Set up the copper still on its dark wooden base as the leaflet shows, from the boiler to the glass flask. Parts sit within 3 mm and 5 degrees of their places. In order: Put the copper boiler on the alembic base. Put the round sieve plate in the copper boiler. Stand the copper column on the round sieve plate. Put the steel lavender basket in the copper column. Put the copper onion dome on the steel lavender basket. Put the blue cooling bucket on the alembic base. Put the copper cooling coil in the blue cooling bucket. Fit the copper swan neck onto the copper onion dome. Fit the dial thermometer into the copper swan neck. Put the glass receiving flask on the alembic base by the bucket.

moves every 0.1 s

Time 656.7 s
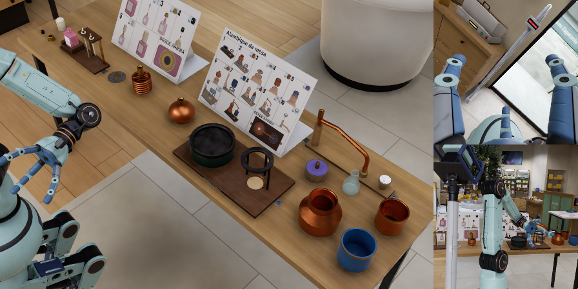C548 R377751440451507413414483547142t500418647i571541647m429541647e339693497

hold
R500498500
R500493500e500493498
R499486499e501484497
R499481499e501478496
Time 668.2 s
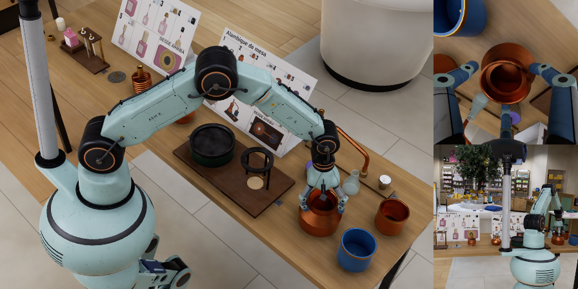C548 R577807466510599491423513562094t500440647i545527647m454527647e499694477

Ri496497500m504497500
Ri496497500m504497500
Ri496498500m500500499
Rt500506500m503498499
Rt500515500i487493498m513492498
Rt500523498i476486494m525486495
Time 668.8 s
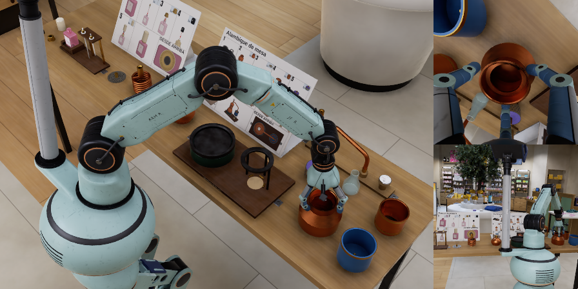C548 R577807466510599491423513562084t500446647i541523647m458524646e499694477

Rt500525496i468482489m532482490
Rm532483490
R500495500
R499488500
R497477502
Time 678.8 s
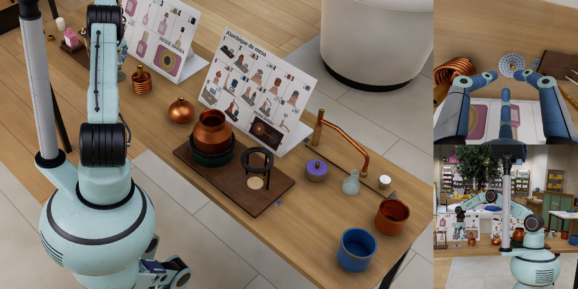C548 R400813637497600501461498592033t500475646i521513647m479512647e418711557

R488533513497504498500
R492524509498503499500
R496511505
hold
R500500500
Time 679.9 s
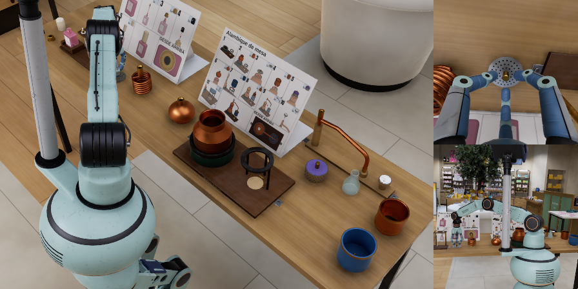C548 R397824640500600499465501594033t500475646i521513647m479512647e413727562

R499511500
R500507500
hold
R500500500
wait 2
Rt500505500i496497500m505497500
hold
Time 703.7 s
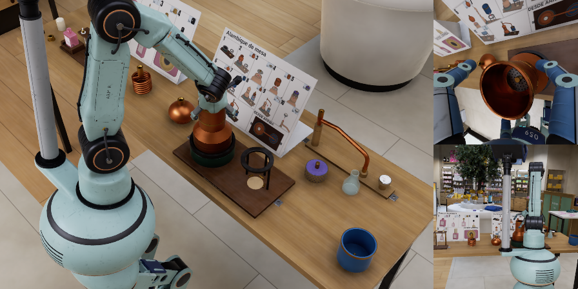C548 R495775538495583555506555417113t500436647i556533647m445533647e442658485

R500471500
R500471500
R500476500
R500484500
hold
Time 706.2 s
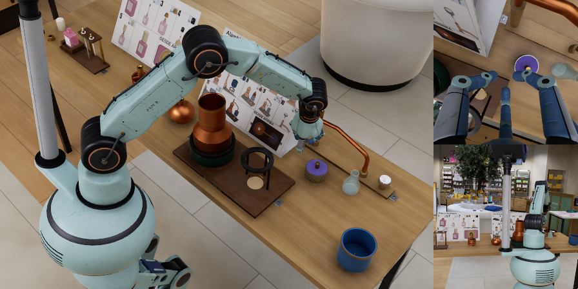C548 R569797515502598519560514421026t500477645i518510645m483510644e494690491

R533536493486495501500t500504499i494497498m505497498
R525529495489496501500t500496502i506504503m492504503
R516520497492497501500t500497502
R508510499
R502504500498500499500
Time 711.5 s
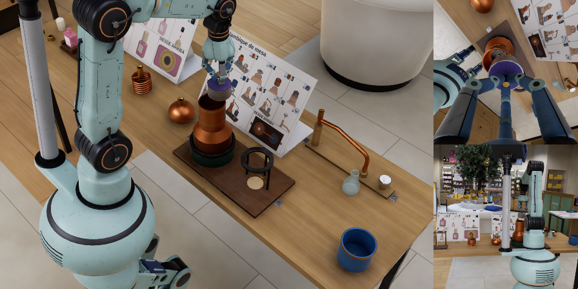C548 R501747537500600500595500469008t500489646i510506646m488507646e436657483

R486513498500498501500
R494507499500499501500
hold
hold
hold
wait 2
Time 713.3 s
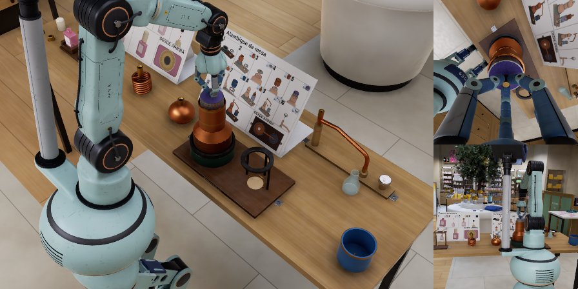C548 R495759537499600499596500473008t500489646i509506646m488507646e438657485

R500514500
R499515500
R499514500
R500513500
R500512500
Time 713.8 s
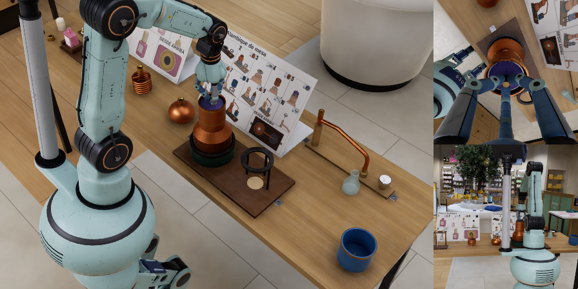C548 R495767537499600499596500473008t500489646i509506646m488507646e440658487

R500511500
R500508500
R500505500
hold
hold
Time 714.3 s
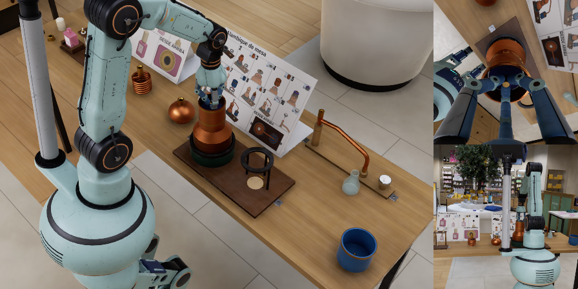C548 R495771537499600499596500473009t500489646i510507646m488507646e442658489

hold
R500501500t500507497i490495495m511494495
Rt500499500i499500500m501500500
Rt500498500i502501500m498501500
Rt500497500i503501500m497501500
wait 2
Ri501501500m501500500
Rm502499500
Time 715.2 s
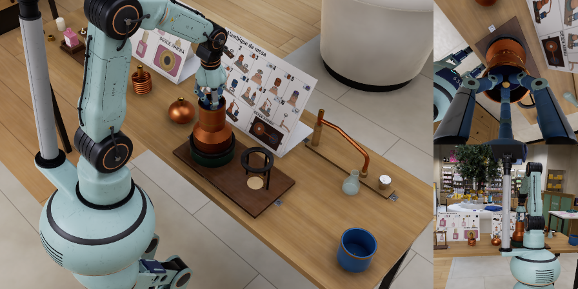C548 R495771537499600499596500473014t500486646i512508646m485508646e442658489

R500495500
R500486500
R500480500
R500479500t500499500
R500485500t500498500i501500500m499501500
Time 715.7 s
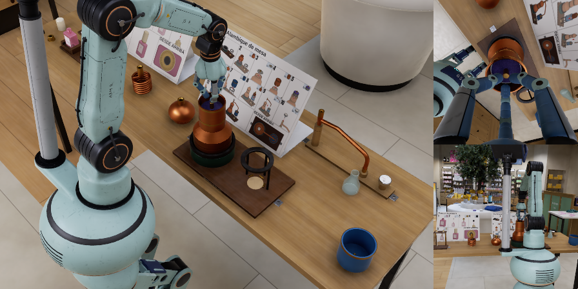C548 R495763537499600499596500473014t500485646i513508646m487507646e439657486

R500493500t500498500
hold
Rt500499500i501500500
hold
R501499500498496499500t500488500i511506500m489506500
R502496500496490498500t500476500i521512500m479512500
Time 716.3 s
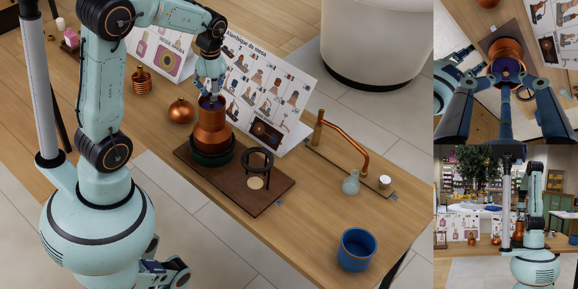C548 R495762537500600498597500475022t500480646i516509646m484509646e439657486

R503494501495483497500t500468500i529517500m471517500
R504492501493477496500t500464500i533519500m467519500
R505490500492474495500t500470500i528516500m472516500
R506489500491473495500
R505489501491472495500m492505499
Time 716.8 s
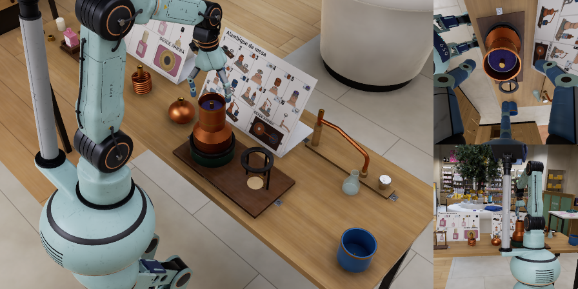C548 R498757536511599487598492518117t500433647i557533647m442533647e438657486

R504491502491472495500
R501493504491471495500
R497495507491472496500
R493498511490472496500t500499500
R489501514490472496500
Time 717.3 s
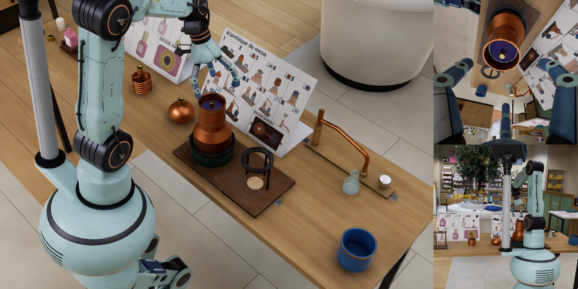C548 R498754539528594481573492568123t500430647i560535647m440535647e437657486

R485504517491472497500
R482506519491471498500
R481508520490471498500
R480508521490472497500
R481507521491472497500
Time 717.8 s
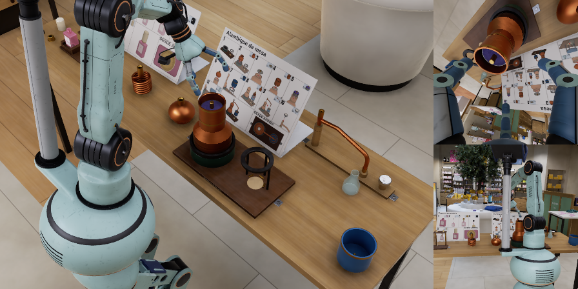C548 R490756548541589482532504595123t500430647i560535647m440535647e437657489

R481507520491471498500
R482508518490472498500
R482507519490472498500
R484507518491472498500
R486507515491472497500
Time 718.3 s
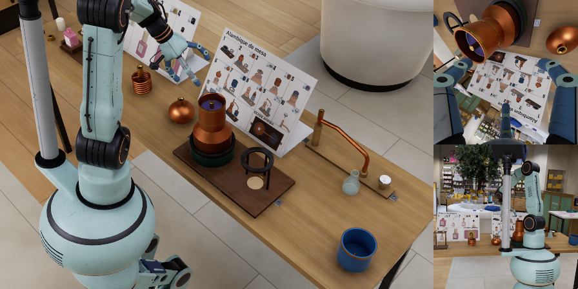C548 R479760561553585493475523594123t500430647i560535647m440535647e436658493

R488507513490472497500
R490507512490472497500
R492507511490472497500
R492507511490471497500
R492507510490472497500
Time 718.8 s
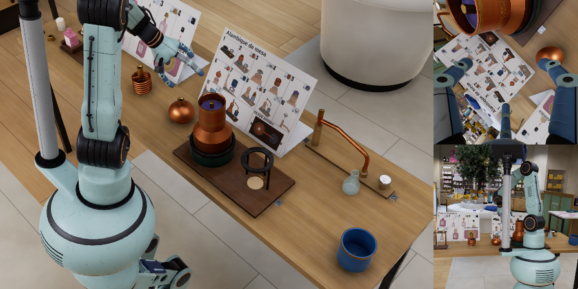C548 R474764568558581507433542562123t500430647i560535647m440535647e436659495

R492507510490472497500
R492507510490472497500
R493507510490472497500
R493512510490472497500
R493519510490472497500
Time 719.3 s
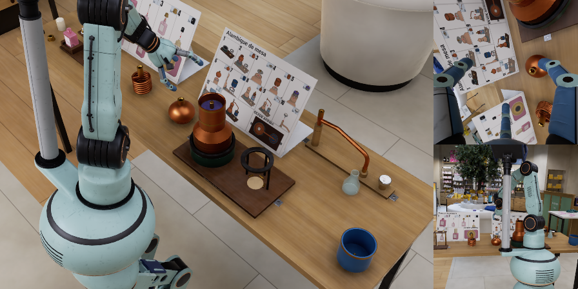C548 R470768573555581520417553516123t500430647i560535647m440535647e436659496

R493528510491472497500
R493537510491472496500
R493543510491473496500
R494548509491474496500
R494543508493478497500
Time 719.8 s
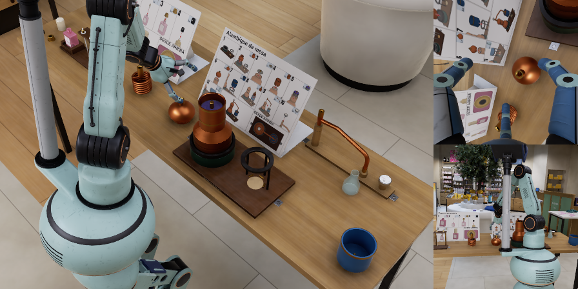C548 R466790579546583533428556459123t500430647i560535647m440535647e438665511

R495533505496484499500
R497521502498490499500
hold
R500501501
hold
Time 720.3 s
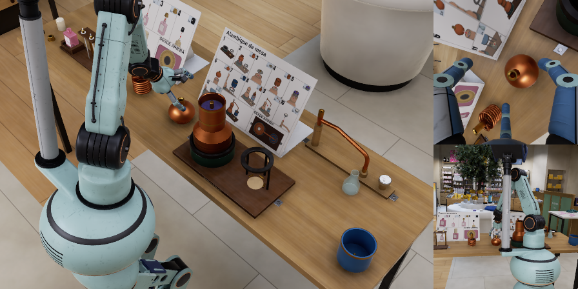C548 R465799581542583536437555445123t500430647i560535647m440535647e439669518

hold
hold
R501506499500501500500
R503514498
R502520499
R501522500
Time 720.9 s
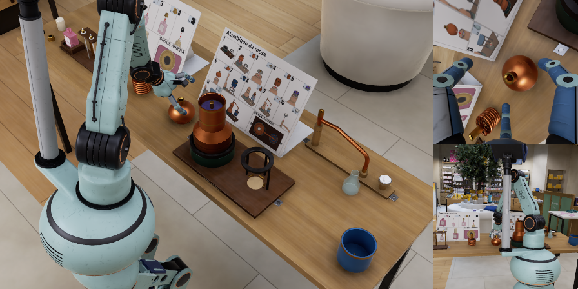C548 R465805580542583536437555446123t500430647i560535647m440535647e440672523

R500523500
R500523500
R500522500
R500523499
R500520499
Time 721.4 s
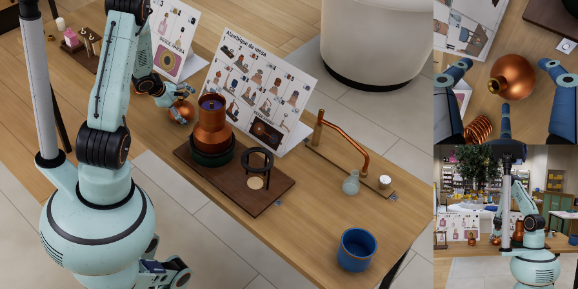C548 R465817580542583536437555446123t500430647i560535647m440535647e442681533

R499517500
R499510500
R500503500
hold
hold
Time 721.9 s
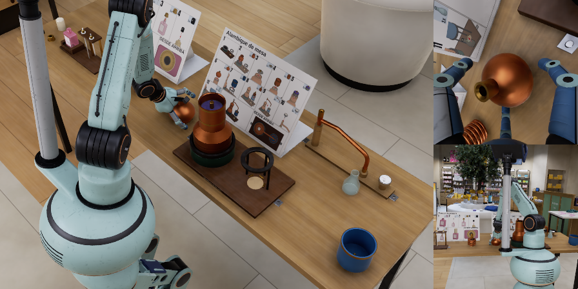C548 R465822580542583536437555446123t500430647i560535647m440535647e443684537

hold
Rt500506500i496498500m504497500
hold
Ri496498500m504497500
Ri496497500m505498500
Rt500501500i496497500m505498500
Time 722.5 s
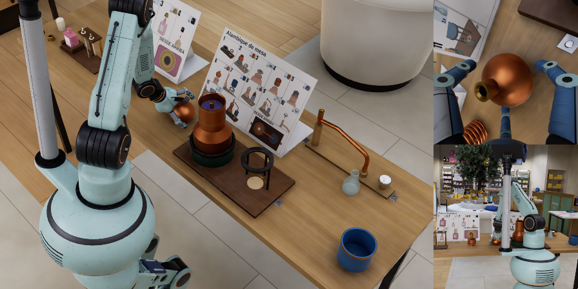C548 R465822580542583536437555446112t500435647i555532647m445532647e443684537

Rt500497500i496497500m505498500
Ri496498500m504497500
Ri495498500m504497500
Ri495498500m504497500
Ri496498500m505497500
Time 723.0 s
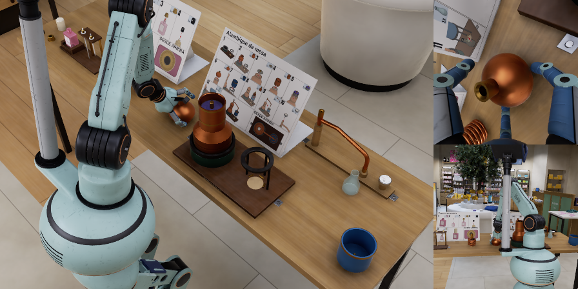C548 R465822580542583536437555446104t500433647i549528647m451528646e443684537

Ri496497500m501500500
Ri496497500
Rt500504500i499499500m501499500
Rt500510500i494496500m508496500
Rt500516500i486492499m516491499
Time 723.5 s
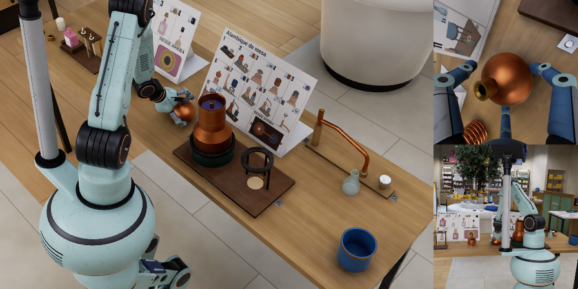C548 R465822580542583536437555446098t500437647i546526647m452527646e443684537

Rt500520499i478488496m523487496
Rt500515499i479489496m521488496
hold
R500495500
R500487499500501500500
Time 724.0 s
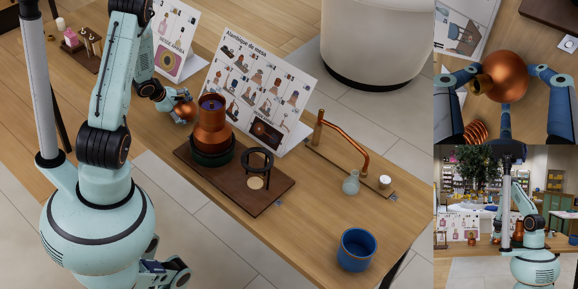C548 R465820580542583536437555446084t500446647i542524646m458524646e443684536

R501475497500502500500
R503463495500503500500
R505453492500504500500
R506444491500506499500
R506441490500506499500
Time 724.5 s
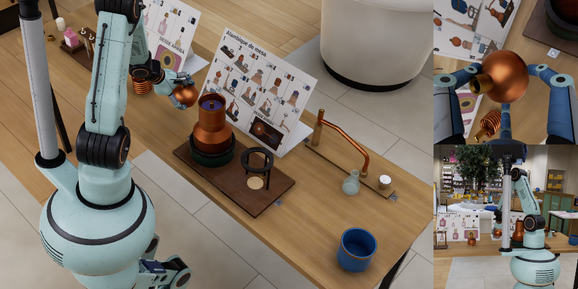C548 R468796577545583533433556451084t500446647i542524646m458524646e440669518

R506440489500506500500
R507439490499506500500
R507439490499507500500
R511442489500508500500
R520447486500510500500
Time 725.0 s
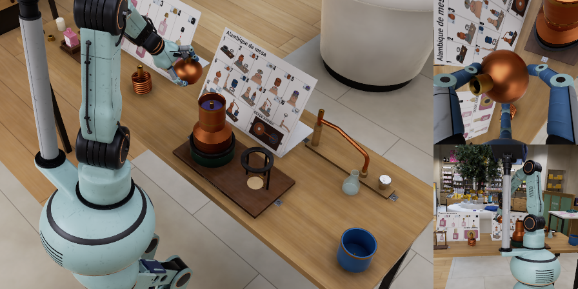C548 R473764571549583527427556460084t500446647i542524646m458524646e435657489

R533457482499514500500
R545473479499518499500
R547485473500521499500
R541490462500524499500
R525495453500523499500
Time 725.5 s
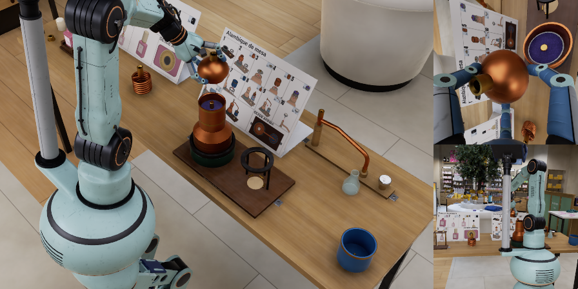C548 R494753554555583508417555489084t500446647i542524646m458524646e434656480

R509500448499522499500
R498507455499518499500
R494513469499512499500i482488496m519490496
R496512483499507500500
R498506493
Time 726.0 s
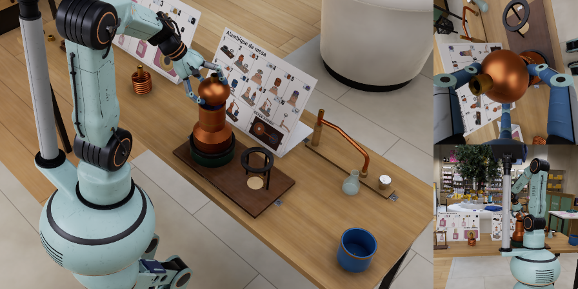C548 R493757537555583494417556508084t500446647i542524646m459524646e431655474

hold
hold
hold
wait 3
R499500500500500499500
R498501500501500499500
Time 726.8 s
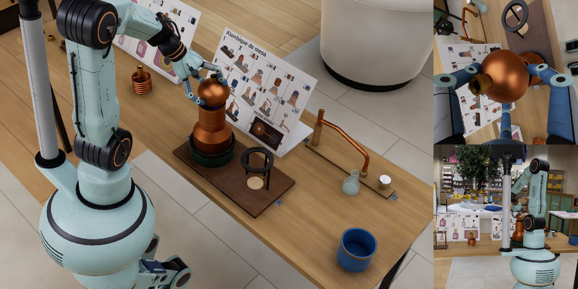C548 R493758537556583494418556508084t500446647i542524646m459524646e431655474

R497503500501500498500
R497503500501500498500
R497503500
R497502500501500499500
R498503500
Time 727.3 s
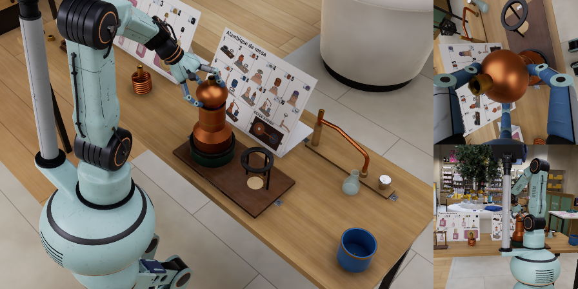C548 R491760537558581496419558509084t500446647i542524646m459525646e431655474

R499504500500500499500i481490496m518489497
R500505500
R500504500
R499504500
R499505500
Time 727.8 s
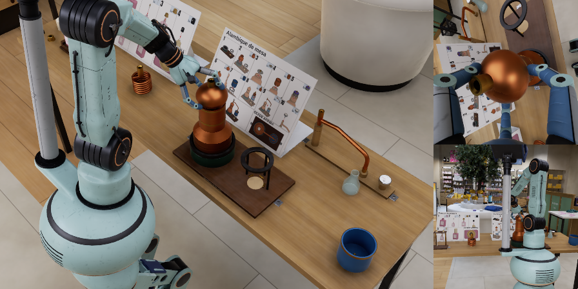C548 R491762536558581495420559509084t500446647i542524646m458524647e432655476

R500505500
R500504500
R500503500
hold
R500499500
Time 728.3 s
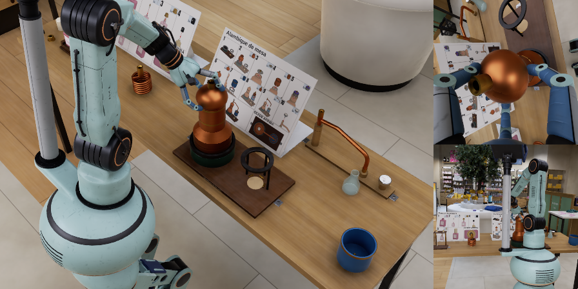C548 R491764536558581495419558509084t500445646i541523646m458524647e432655477

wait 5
R500500500t500507500i490494499m510494499
Rt500501500i499499500m501499500
Rt500498500i502501500m498501500
Rt500496500i503502500m497502500
Rt500491500i510506500m490506500
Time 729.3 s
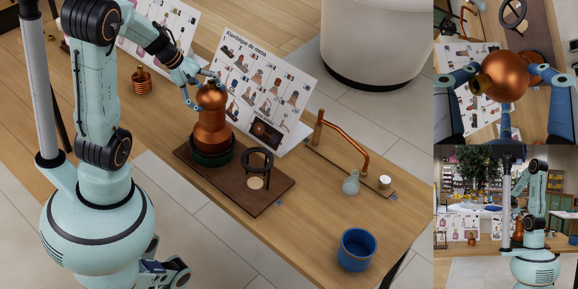C548 R491763536558581495419559509091t500442647i544525646m455526647e432655477

Rt500479499i521512499m479512499
Rt500482500i519511500m481511500
Rt500491500
Rt500500501
Rt500502500
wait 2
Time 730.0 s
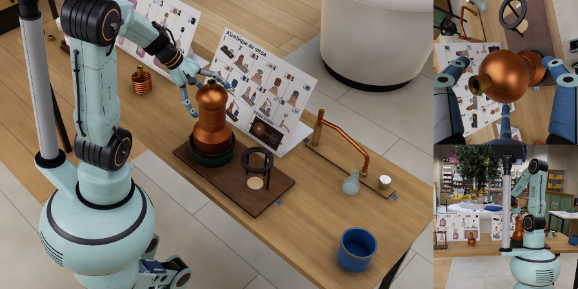C548 R491763536559581495420559509134t500425647i565537646m435538647e432655477

R500496500
R500487500
R500478499
R500474499
R500473500
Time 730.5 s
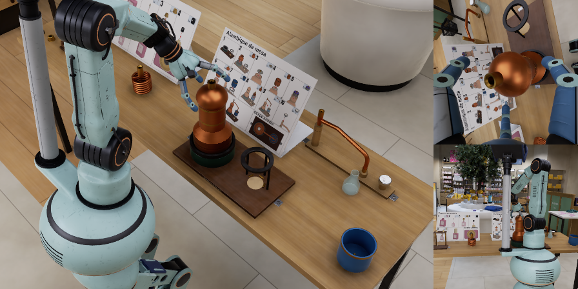C548 R491755536558581496419559509134t500425647i565537646m435538647e430655471

R500473500
R500474500
R500473500
R504475501500501500500
R513478502500502500500
